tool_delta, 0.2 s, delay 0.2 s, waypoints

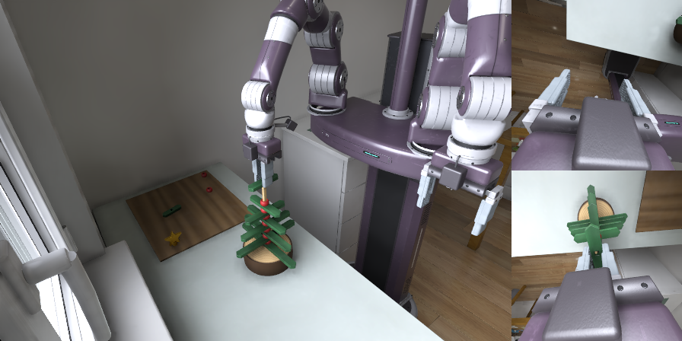R -9 465 716, 0 100 -1, -64 0 77, 21. L 343 412 485, 0 100 0, -58 0 82, 94. Base. Camera 1529, -3 52 85, 100 6 0

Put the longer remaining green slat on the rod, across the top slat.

R500500540500500500491 L500500500500499500500 B500500500
